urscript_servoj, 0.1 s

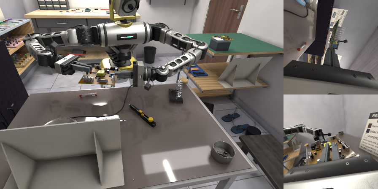R joints 110 113 -115 134 -19 34 -82, 346 -239 936, 55 83 -8, 83 -55 0, 8. L joints 82 29 -98 101 8 32 -20, 366 -119 900, -24 -97 0, 0 0 100, 1. Torso joints 241. Base. Camera 1014 -243 1242, -77 29 -57, 34 94 3
servoj([1.9210, 1.9785, -2.0069, 2.3403, -0.3386, 0.6003, -1.4311]) # right
rq_move(235) # right
servoj([1.4325, 0.5016, -1.7135, 1.7618, 0.1409, 0.5586, -0.3540]) # left
rq_move(253) # left
set_torso([0.241])
set_base([0.000, 0.000, 0.0000])

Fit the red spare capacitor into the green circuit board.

servoj([1.9204, 1.9789, -2.0158, 2.3354, -0.3378, 0.6037, -1.4423]) # right
rq_move(254) # right
servoj([1.4286, 0.5019, -1.7103, 1.7612, 0.1423, 0.5602, -0.3573]) # left
rq_move(255) # left
set_base([0.000, 0.000, 0.0004])
